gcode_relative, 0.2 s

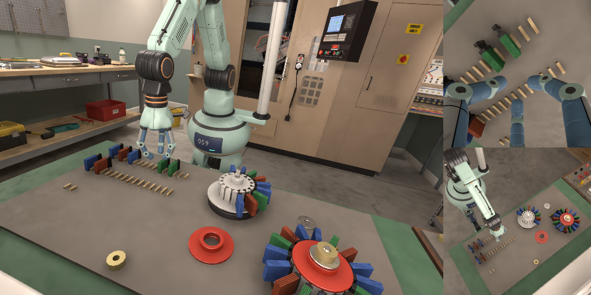R 449 -3 900, -3 2 -100, 93 37 -2, 32, tips 0 -24 146, 21 12 147, -21 12 147. Base. Camera 971 350 1208, -88 -26 -40, -33 94 11

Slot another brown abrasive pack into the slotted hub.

G91 G1 X15.5 Y-49.7 Z-4.6 A0.0 B-0.5 C19.8 S32.4
